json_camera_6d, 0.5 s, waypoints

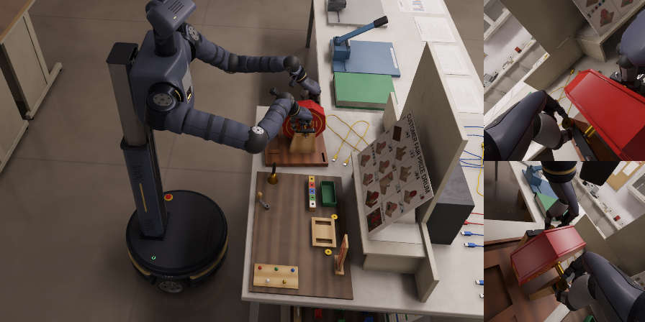R 244 -146 2016, -2 69 72, 85 -37 38, 9, tips 15 29 124, 15 62 126, 7 44 67, -10 40 59, -21 40 53. L 307 -255 2121, -3 68 73, -98 -16 11, 9, tips 16 -29 124, 16 -63 125, 6 -44 67, -10 -40 60, -21 -40 54. Base. Camera 1535, 2 -69 -73
{"right": {"position": [0.244, -0.146, 2.016], "rotation": [-0.531, -0.617, 0.581, 0.847, -0.372, 0.379], "gripper": 0.009, "thumb": [0.015, 0.029, 0.124], "index": [0.015, 0.062, 0.126], "middle": [0.007, 0.044, 0.067], "ring": [-0.010, 0.040, 0.059], "little": [-0.021, 0.040, 0.053]}, "left": {"position": [0.307, -0.255, 2.121], "rotation": [-0.189, 0.714, -0.674, -0.982, -0.156, 0.111], "gripper": 0.009, "thumb": [0.016, -0.029, 0.124], "index": [0.016, -0.063, 0.125], "middle": [0.006, -0.044, 0.067], "ring": [-0.010, -0.040, 0.060], "little": [-0.021, -0.040, 0.054]}, "base": [0.000, 0.000, 0.000]}

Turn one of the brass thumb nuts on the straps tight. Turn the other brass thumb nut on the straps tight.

{"right": {"position": [0.245, -0.146, 2.016], "rotation": [0.353, -0.674, 0.649, 0.936, 0.267, -0.231], "gripper": 0.000, "thumb": [0.016, 0.042, 0.120], "index": [0.017, 0.049, 0.122], "middle": [0.007, 0.044, 0.063], "ring": [-0.010, 0.041, 0.057], "little": [-0.021, 0.041, 0.052]}, "left": {"position": [0.306, -0.255, 2.120], "rotation": [-0.897, 0.308, -0.316, -0.441, -0.659, 0.609], "gripper": 0.000, "thumb": [0.016, -0.041, 0.121], "index": [0.017, -0.051, 0.122], "middle": [0.006, -0.045, 0.063], "ring": [-0.011, -0.041, 0.057], "little": [-0.021, -0.041, 0.051]}, "base": [0.000, 0.000, 0.000]}
